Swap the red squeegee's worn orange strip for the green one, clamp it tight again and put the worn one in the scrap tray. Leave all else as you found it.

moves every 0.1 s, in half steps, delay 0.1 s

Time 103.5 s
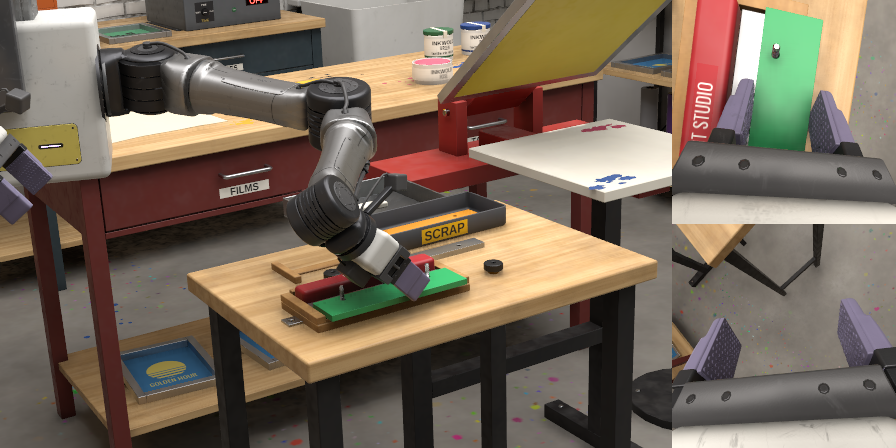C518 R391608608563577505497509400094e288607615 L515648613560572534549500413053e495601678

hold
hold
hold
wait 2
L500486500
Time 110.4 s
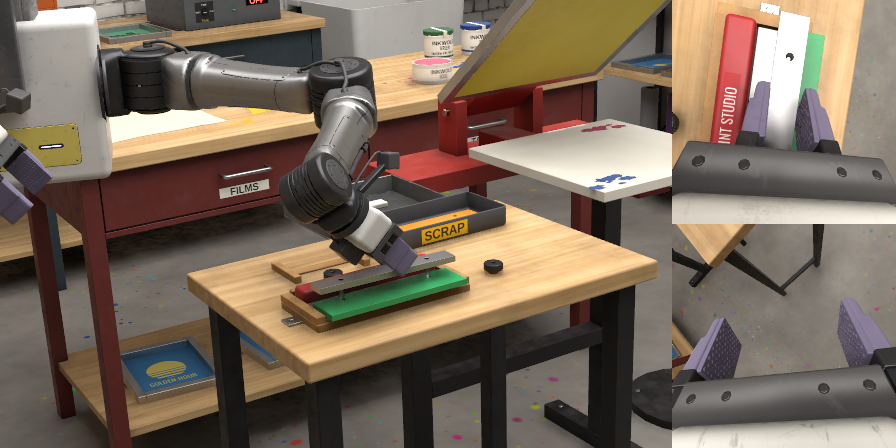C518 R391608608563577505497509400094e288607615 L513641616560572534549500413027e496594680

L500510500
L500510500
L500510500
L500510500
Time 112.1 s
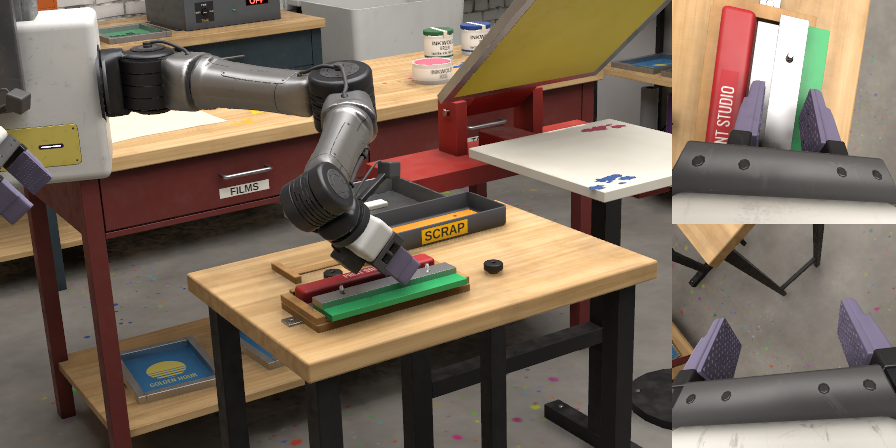C518 R391608608563577505497509400094e288607615 L514642616559573534550499414035e497594681

L550478535465472516500
L569486546455460522500
L578496553452452527500
L578506553456448530500
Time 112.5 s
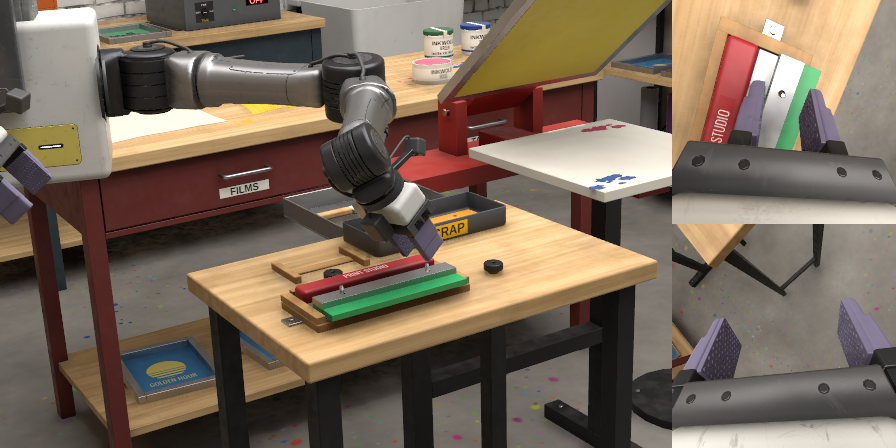C518 R391608608563577505497509400094e288607615 L526638624542588524571486431038e504593697

L577514550459446533500
L574520548463446534500
L566530545471450531500
L553538537479460526500
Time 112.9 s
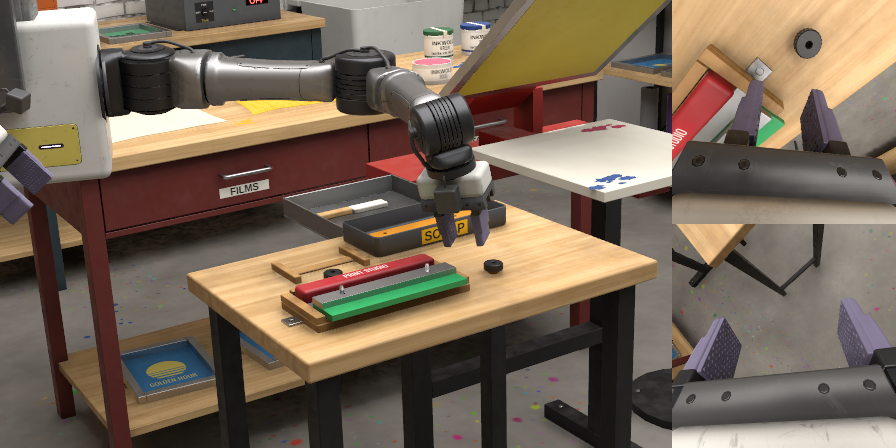C518 R391608608563577505497509400094e288607615 L542641635511599507594492468038e507595708

L533536520486476515500e503502508
L513528508494490506500
L503516503
L501506502
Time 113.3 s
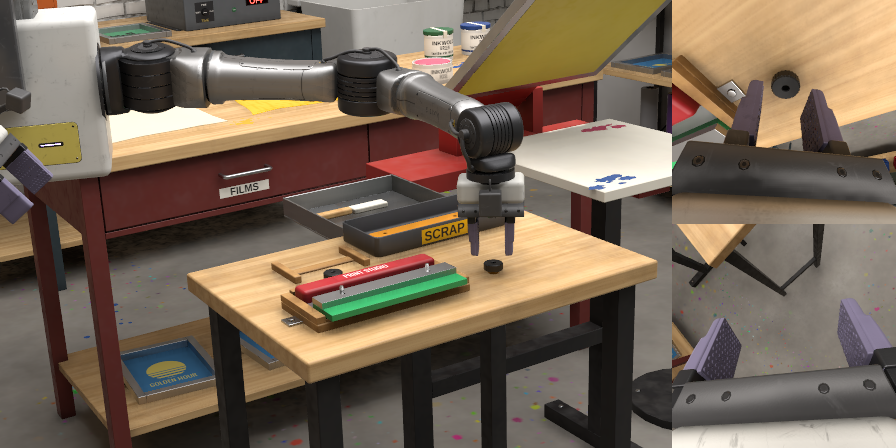C518 R391608608563577505497509400094e288606615 L548648639500600500599500484038e507595709

hold
hold
L501510497
L501520497
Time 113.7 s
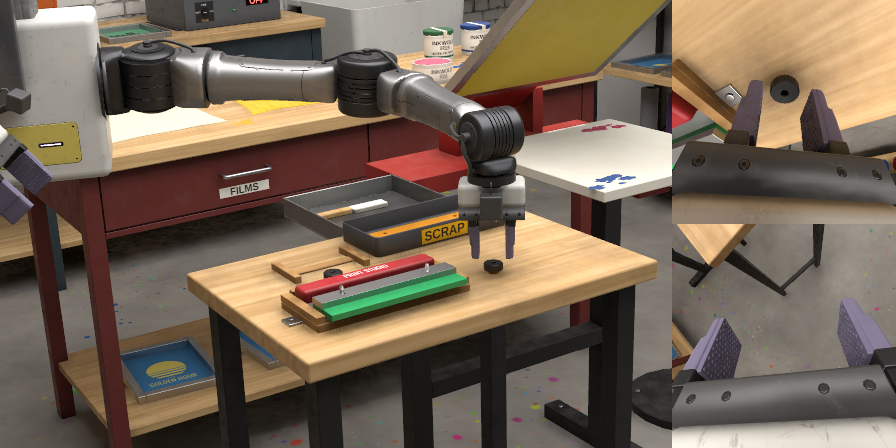C518 R391608608563577505497509400094e288606615 L548648639500600500599500484038e507596709

L501526497
L499524498
L499518498
L500512500
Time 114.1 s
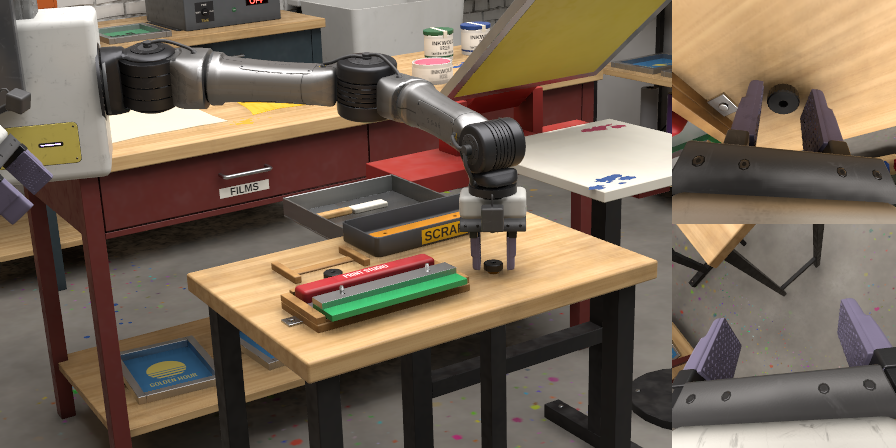C518 R391608608563577505497509400094e288606615 L549654638500600500599500484038e506597708

hold
hold
L500500500500500500477
hold
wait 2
